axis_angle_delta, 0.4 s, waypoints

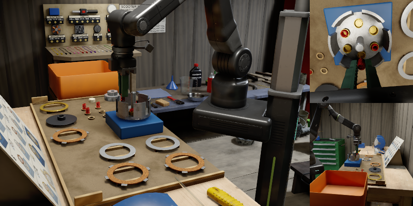R 309 419 1023, 0 0 -100, -78 63 0, 14. Base. Camera -251 1359 1357, 41 -86 -32, -90 -43 2

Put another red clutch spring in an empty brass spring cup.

position: 0.0 0.0 -3.6; gripper: 1.2
base: 0.0 0.0 0.0
